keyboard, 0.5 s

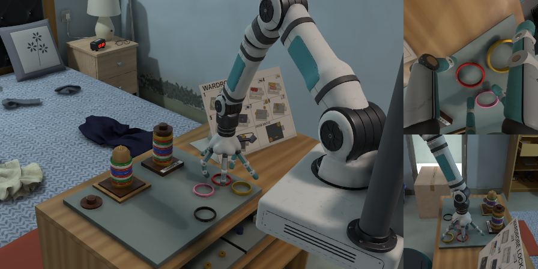R 116 854 1356, 0 100 0, -60 0 -80, 93, tips 0 -54 146, 109 -35 133, 32 44 147, -32 44 147, -111 -36 131. Base. Camera 908, 2 47 88, 100 -5 0

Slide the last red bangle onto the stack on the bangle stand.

> f23 w2 x29 thumb 0 16 0 index 1 0 -2 middle -10 -14 0 ring 10 -12 0
